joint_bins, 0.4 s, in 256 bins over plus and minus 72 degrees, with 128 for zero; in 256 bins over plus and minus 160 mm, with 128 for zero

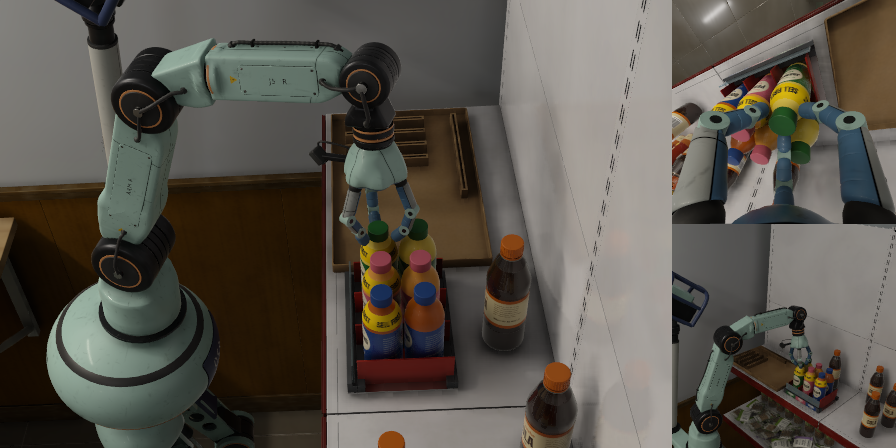R joints 17 5 73 -11 92 -55, 420 -172 172, 1 -23 -97, 79 60 -13, 40, tips 0 -28 147, 24 14 146, -24 14 147. Torso joints 304. Base. Camera 393 -1190 1199, -3 71 -70, 100 -2 -6

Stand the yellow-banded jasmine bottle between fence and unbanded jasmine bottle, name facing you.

128 129 121 128 134 127 108 128 120 128 135 132 129 121 132 128 128 128 128 128
